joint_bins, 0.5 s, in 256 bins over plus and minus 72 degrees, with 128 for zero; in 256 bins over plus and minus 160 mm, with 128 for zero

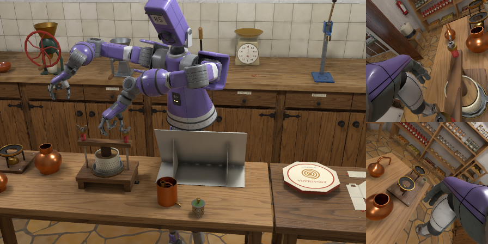R joints 124 77 -104 113 60 -96 88, 433 -423 1163, -1 -2 -100, 56 -83 1, 54, tips 15 12 124, 24 81 126, 6 81 125, -10 40 66. L joints 119 26 -109 106 67 -55 66, 487 -20 1113, 1 0 -100, -90 43 -1, 55, tips 9 -11 124, 24 -81 125, 6 -81 125, -10 -40 66. Torso joints 521. Base. Camera 1653 1230 1959, -72 -54 -43, -59 81 -2

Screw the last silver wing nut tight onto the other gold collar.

128 128 128 128 128 128 128 142 128 128 128 128 128 128 128 128 128 128 128 128 131 131 127 143 123 123 141 135 132 129 128 128 128 128 128 128 128 128 128 128 128 128 128 128
